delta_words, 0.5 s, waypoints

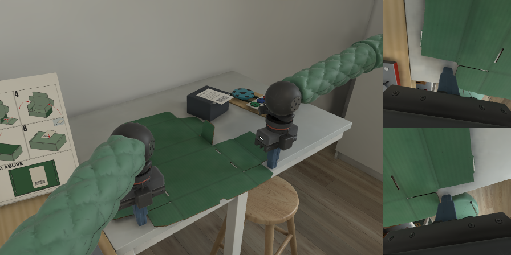R 229 555 706, 0 100 0, 86 0 50, 0. L -118 555 502, 0 100 0, 86 0 51, 0. Base. Camera 567, 0 52 85, 100 0 0

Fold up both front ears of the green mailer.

R left 7 down 2 near 3 tipaway 0 open 1 L right 9 down 2 away 5 tipaway 0 open 1 B500500500
